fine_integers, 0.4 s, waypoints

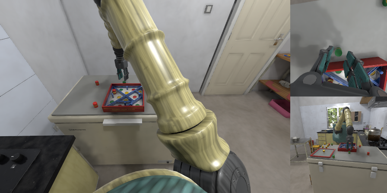R 806 -456 938, 0 0 -100, -91 -41 0, 42. Base. Head -43 40. Camera 113 -58 1386, 57 -52 -64, -68 -74 0
80579,-45641,93820,26324,-17100,-10,4160,0,0,0,-7425,6964

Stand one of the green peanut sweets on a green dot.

80601,-45589,90231,26397,-17149,18,4158,4,0,3,-7422,6965
